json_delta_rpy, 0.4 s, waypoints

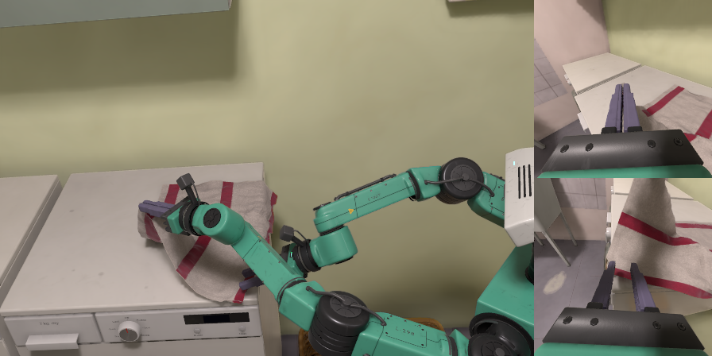R 596 223 892, 75 48 -46, 54 -84 0, 28. L 798 302 1058, 98 6 -19, 6 -100 0, 2. Camera -108 875 1799, 57 -60 -56, -76 -64 -8

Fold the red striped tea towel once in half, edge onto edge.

{"right": {"position": {"x": 13.9, "y": 10.8, "z": -26.1}, "rotation": {"roll": 1.3, "pitch": -2.5, "yaw": -1.4}}, "left": {"position": {"x": -0.4, "y": 2.5, "z": 1.5}, "rotation": {"roll": 0.0, "pitch": 0.8, "yaw": -1.2}, "grip": 0.00}}
